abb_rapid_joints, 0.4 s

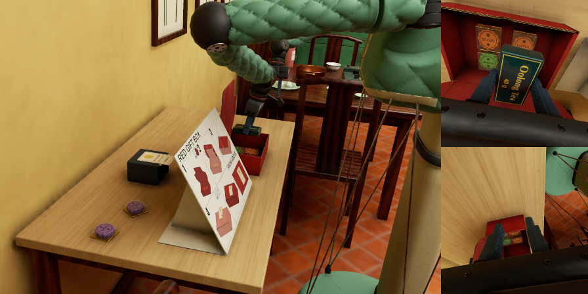R joints 48 81 -79 130 81 -54 -45, 484 -347 200, 0 38 -93, -100 0 0, 36. L joints 83 23 -120 122 53 -70 106, 536 -24 144, 20 -1 -98, 7 100 1, 54. Torso joints 878. Base. Camera 341 1454 696, 18 -90 -39, -97 -22 6
T_ROB_R: MoveAbsJ [48.2,81.2,-79.1,129.9,81.1,-54.4,-45.2], vmax, fine, tool0;
T_ROB_R: g_MoveTo 36.0;
T_ROB_L: MoveAbsJ [82.6,23.3,-119.8,121.7,52.9,-69.8,105.9], vmax, fine, tool0;
T_ROB_L: g_MoveTo 54.1;
Set_torso [878.0];
Set_base [0.0,0.0,0.0];

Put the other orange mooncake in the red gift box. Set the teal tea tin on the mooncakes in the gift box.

T_ROB_R: MoveAbsJ [48.3,81.2,-79.1,130.0,81.0,-54.5,-45.1], vmax, fine, tool0;
T_ROB_L: MoveAbsJ [76.7,19.3,-120.4,113.1,49.4,-67.6,108.7], vmax, fine, tool0;
T_ROB_L: g_MoveTo 41.0;
